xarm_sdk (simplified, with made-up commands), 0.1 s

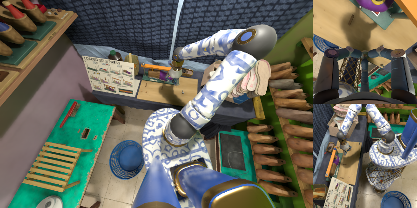R 429 -115 906, 0 0 -100, -36 -93 0, 18, tips 0 -17 132, 15 9 132, -15 8 132. Base. Head -15 66. Camera -3 136 1571, 39 -10 -91, -26 -97 0
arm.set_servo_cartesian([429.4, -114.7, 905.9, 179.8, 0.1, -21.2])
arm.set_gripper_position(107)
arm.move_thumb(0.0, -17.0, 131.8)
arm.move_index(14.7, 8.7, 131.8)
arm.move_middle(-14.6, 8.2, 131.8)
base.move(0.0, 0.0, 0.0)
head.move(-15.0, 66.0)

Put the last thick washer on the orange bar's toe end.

arm.set_servo_cartesian([463.8, -148.8, 932.7, 179.8, 0.1, -21.2])
arm.set_gripper_position(17)
arm.move_thumb(0.0, -14.1, 130.3)
arm.move_index(10.9, 5.8, 129.4)
arm.move_middle(-12.3, 6.5, 129.4)
base.move(-0.1, 0.0, 0.0)
